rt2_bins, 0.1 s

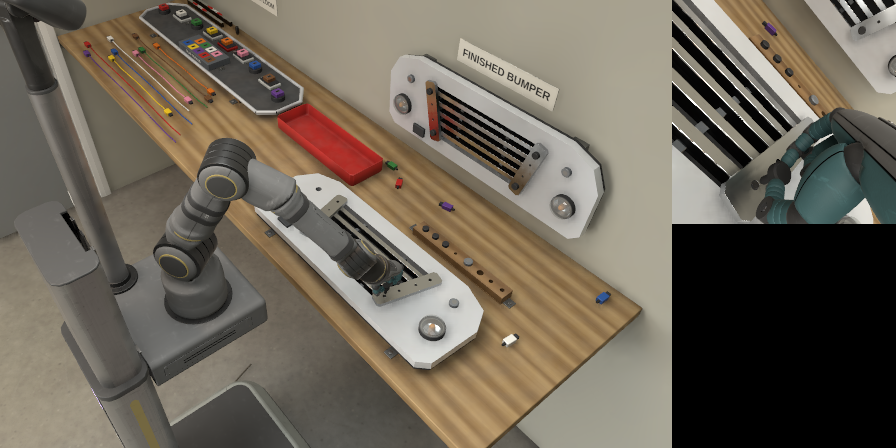R 408 -238 86, 0 0 -100, 100 1 0, 7, tips 15 25 90, 15 51 91, 6 38 53. Base. Camera -223 -861 1162, 44 56 -70, 79 -62 0

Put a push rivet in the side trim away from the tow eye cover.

0 128 128 126 128 128 128 255 128 128 128 128 128 128 128 128 128 128 128 128
